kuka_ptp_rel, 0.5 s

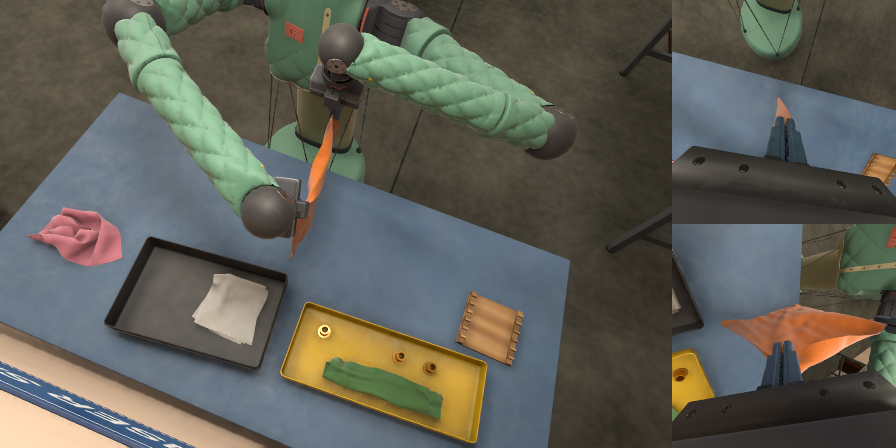R joints 114 1 -106 65 -31 104 140, 740 207 298, -59 0 -81, -79 -22 57, 2. L joints 109 55 -76 129 125 -106 82, 494 204 327, -14 -1 -99, -2 100 -1, 2. Torso joints 546. Base. Camera 1150 373 1089, -45 -8 -89, -35 93 9

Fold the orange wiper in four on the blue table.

R: PTP_REL {A1 -0.02, A2 -0.10, A3 0.00, A4 -0.13, A5 0.00, A6 0.02, A7 -0.01}
R: GRIP(0.0)
L: PTP_REL {A1 -0.01, A2 -0.05, A3 0.07, A4 -0.04, A5 0.03, A6 -0.04, A7 0.04}
L: GRIP(0.1)
